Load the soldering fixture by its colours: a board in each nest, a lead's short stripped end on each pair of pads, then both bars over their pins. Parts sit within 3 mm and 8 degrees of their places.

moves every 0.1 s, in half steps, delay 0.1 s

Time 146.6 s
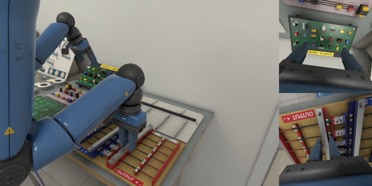C523 R496597365500600500416500555022e448555303 L437562483527587542418497557094e385554402

R501480498
R507464497503502499540
R530450491508510495540
R555444481513518492540
R575450473515522488540
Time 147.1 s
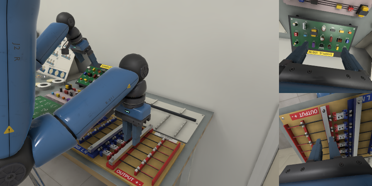C523 R502587363503600506420499561028e447555306 L437562483527587542418497557094e385554402

R586460470514524485540
R589466470515526484540
R586470470514526483537
R581472471515526481500
R573474476516524479500
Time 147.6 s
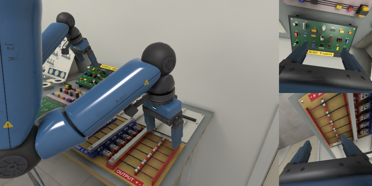C523 R526578355521596517437499578094e448556314 L437562483527587542418497557094e385554402

R562478478513520480500
R553480482508516484500
R540484486505510489500
R527490491
R515496495501502498500
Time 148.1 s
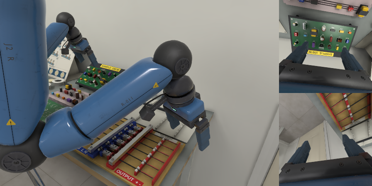C523 R538573351534591521447500585094e451557317 L437562483527587542418497557094e385554402

hold
hold
hold
hold
hold
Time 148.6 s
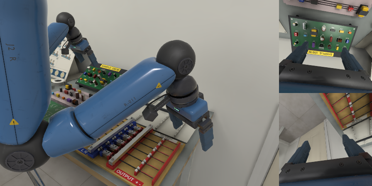C523 R539573350535591521448500585094e451557317 L437562483527587542418497557094e385554402

hold
hold
hold
hold
hold
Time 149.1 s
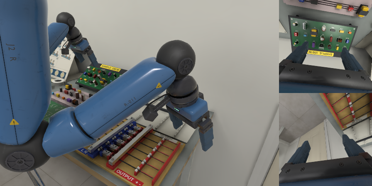C523 R539573350535591521448500585094e451557317 L437562483527587542418497557094e385554402

done
